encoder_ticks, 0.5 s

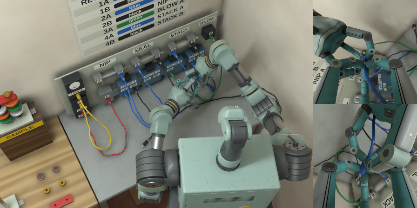R joints 52 5 -37 90 92 -131 56, 563 16 253, 18 34 -92, 71 61 37, 13, tips 0 -19 131, 11 6 130, -11 5 130. L joints 5 2 -11 112 63 -45 16, 543 23 261, 77 -64 -3, -47 -54 -70, 5, tips 0 11 132, 10 -6 133, -8 -4 133. Torso joints 511. Base. Camera -454 222 1761, 51 -2 -86, -5 -100 -1
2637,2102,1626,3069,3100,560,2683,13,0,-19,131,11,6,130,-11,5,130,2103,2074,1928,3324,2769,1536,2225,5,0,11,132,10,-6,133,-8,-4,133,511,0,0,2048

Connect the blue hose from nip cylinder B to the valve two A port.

2637,2102,1626,3069,3100,560,2684,24,0,-26,132,19,10,131,-18,10,131,2102,2074,1928,3324,2769,1536,2225,0,0,0,124,-6,3,119,6,4,120,511,0,0,2048
